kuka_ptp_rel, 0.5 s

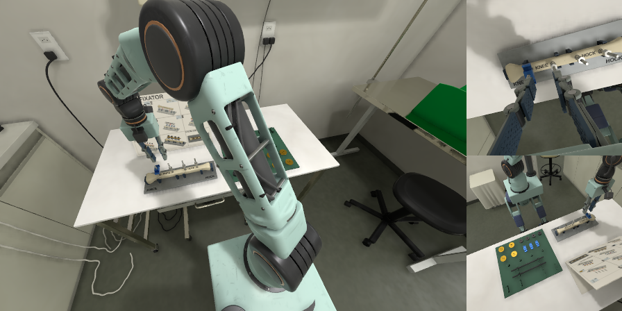R joints -28 30 10 90 -6 60 40, 465 307 937, 1 0 -100, 0 -100 0, 32. Torso joints 289. Base. Camera -6 115 1421, 62 -16 -76, -26 -97 0

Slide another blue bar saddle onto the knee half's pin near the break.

PTP_REL {A1 11.02, A2 -7.24, A3 -1.87, A4 13.20, A5 1.83, A6 -6.33, A7 -12.70}
